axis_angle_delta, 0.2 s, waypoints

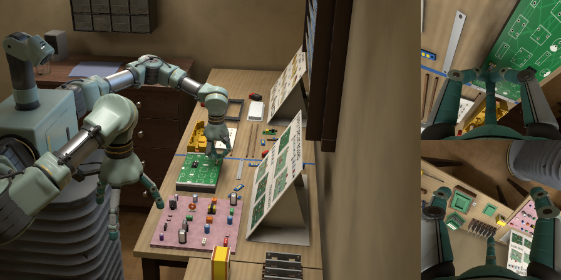R 386 -319 318, 0 0 -100, 0 100 0, 142, tips 0 -82 147, 71 41 147, -71 41 147. L 492 445 42, 0 0 -100, -50 -86 0, 0, tips 0 5 132, 5 -4 133, -6 -4 132. Base. Camera 708 -1236 984, -12 88 -46, 99 14 0

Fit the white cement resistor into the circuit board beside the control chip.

right position: 0.0 0.0 0.0; rotation: 0.35 -0.94 0.02 0.1
left position: 0.0 0.0 4.0; rotation: 0.70 -0.06 -0.71 0.6; thumb: 0.0 0.0 -0.1; index: -0.2 0.0 -0.2; middle: 0.1 0.0 -0.1
base: 0.0 0.0 0.0
